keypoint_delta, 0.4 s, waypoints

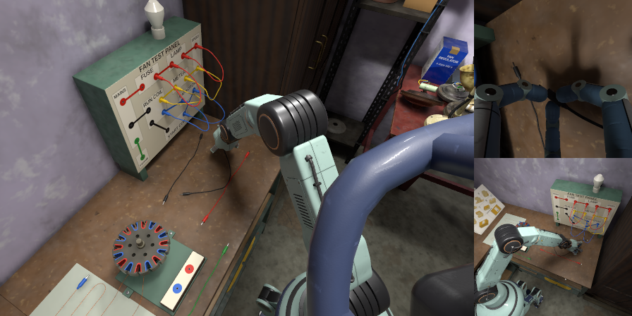R -23 784 720, -18 84 51, 26 54 -80, 12, tips 0 -16 132, 12 6 132, -10 5 132. Base. Camera 852, 4 77 63, 100 -5 0

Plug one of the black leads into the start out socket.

R464520440437453515434449543t500502499i496499498m504498498 B500500500
